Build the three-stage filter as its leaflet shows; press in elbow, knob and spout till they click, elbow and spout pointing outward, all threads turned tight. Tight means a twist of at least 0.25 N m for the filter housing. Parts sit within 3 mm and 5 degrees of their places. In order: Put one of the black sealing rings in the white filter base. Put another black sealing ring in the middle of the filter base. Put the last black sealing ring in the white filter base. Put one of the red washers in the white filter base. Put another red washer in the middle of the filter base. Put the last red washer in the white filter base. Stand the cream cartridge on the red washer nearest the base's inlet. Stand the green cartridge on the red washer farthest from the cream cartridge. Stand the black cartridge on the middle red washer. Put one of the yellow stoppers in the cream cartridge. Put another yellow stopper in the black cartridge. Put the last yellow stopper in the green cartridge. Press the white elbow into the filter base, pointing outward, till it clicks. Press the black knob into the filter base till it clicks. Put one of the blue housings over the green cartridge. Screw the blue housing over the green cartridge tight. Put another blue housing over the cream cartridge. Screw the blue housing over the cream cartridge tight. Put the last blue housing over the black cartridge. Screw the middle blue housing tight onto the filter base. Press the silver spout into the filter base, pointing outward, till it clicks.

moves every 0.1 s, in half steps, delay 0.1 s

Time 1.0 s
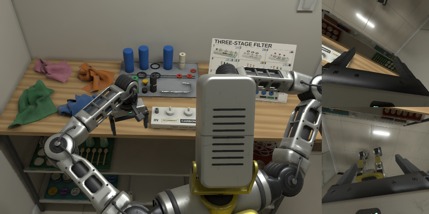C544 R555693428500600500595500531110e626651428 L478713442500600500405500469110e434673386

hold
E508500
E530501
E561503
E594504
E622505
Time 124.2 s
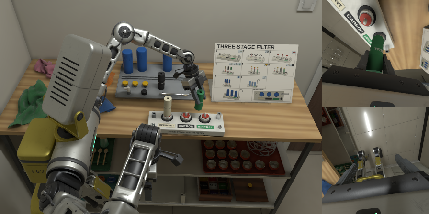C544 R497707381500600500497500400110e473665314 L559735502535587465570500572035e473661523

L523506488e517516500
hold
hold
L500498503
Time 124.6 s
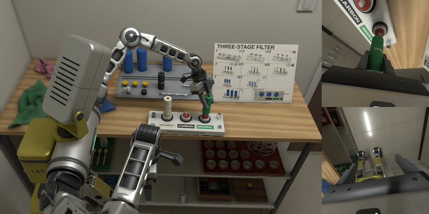C544 R497707381500600500497500400110e473665314 L563736500536586465569500573035e475663523

hold
hold
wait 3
L500504503
L499508506500498500500
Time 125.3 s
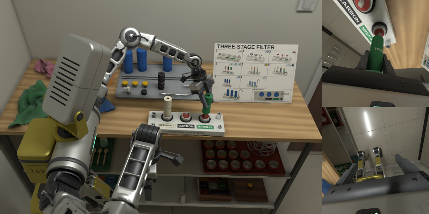C544 R497707381500600500497500400110e473665314 L563736500536586466569500572035e475663523

L501510504
L500510500
L500510500
L498512501
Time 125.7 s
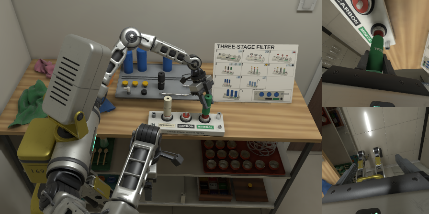C544 R497707381500600500497500400110e473665314 L563738501537586466568500573035e476664523

L498512501
L500512500
L500510500
L500510500
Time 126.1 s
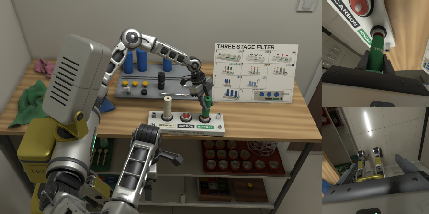C544 R497707381500600500497500400110e473665314 L563741501537587466568500573035e476665524

L500510500
L500512500
L500510500
hold
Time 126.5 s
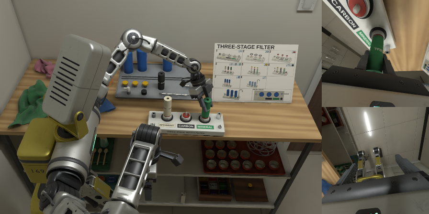C544 R497707381500600500497500400110e473665314 L563743501537586466568500573035e477666524

hold
L499502498501500502513
hold
hold
hold
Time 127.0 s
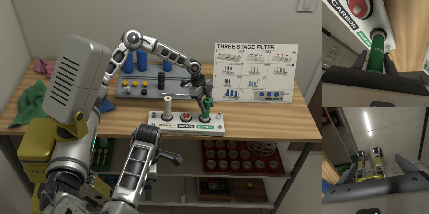C544 R497707381500600500497500400110e473665314 L563744501536587466568500573048e477666523

L501492502
L500474500
L500454500
L502432499e483482500
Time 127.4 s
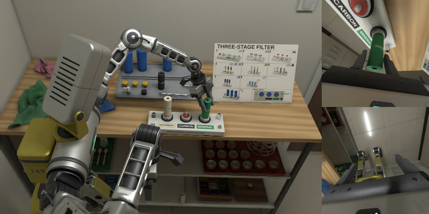C544 R497707381500600500497500400110e473665314 L563738501536587466568500573048e476664523

L498426504e478486507
L489440516e476488508
L475464534502496503500e471488512
L456488558508492507500
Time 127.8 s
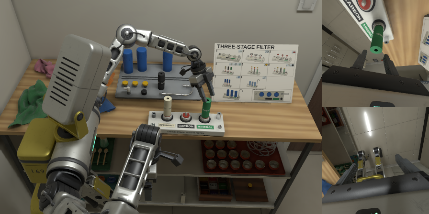C544 R497707381500600500497500400110e473665314 L560726504536587467567500574048e470661525

L440506580511490512500
L427514597512486516500
L424516602514482519500
L422518603516482521500
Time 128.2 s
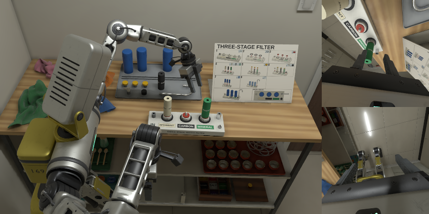C544 R497707381500600500497500400110e473665314 L546728524529593479559500580048e460658529

L420518604515480524500
L419518605515480524500
L419518603514480525500
L419516603514480525500
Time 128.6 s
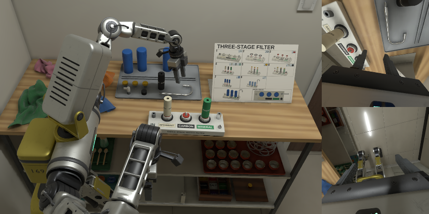C544 R497707381500600500497500400110e473665314 L528732546515598492547500588048e453657530

L421516601512482523500
L426516595509486518500
L437518579506490515500
L456520555504494509500
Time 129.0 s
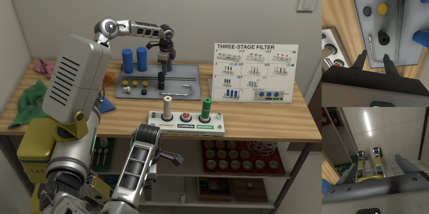C544 R497707381500600500497500400110e473665314 L513735565502600499537500593048e451659533

L475520534504496505500
L489510516
hold
hold
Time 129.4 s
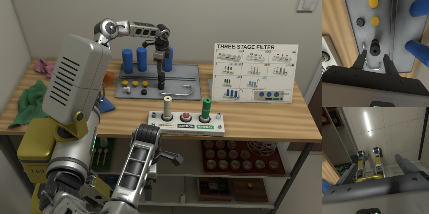C544 R497707381500600500497500400110e473665314 L509738570500600500536500593048e450661534

L502500499
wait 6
L503500500
hold
hold
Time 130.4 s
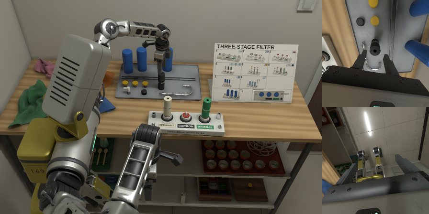C544 R497707381500600500497500400110e473665314 L510738570500600500536500593048e451661534

hold
L497518500e498510507
L499536498e501518512
L500552500
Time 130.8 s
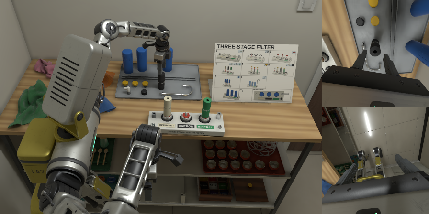C544 R497707381500600500497500400110e473665314 L510741569500600500535500593048e451663535

L500560500
L497562500498500501500
L500554500
L500540500
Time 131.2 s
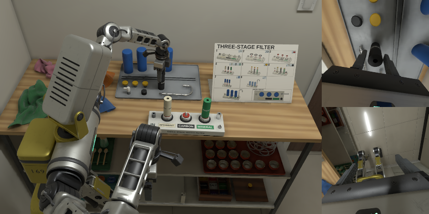C544 R497707381500600500497500400110e473665314 L509754569499600499536501593048e453668538

L500526500
L500514500
L500504500
hold
